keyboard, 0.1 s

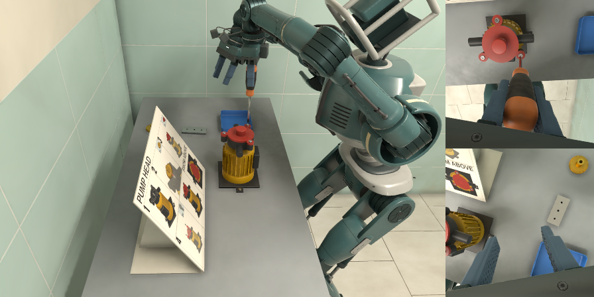R 8 529 1136, -35 91 -22, -53 0 85, 56. L 101 462 983, 5 100 -1, 25 -1 97, 29. Base. Camera 808, 2 59 80, 100 -3 0

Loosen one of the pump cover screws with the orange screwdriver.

L> d1 e13 x29
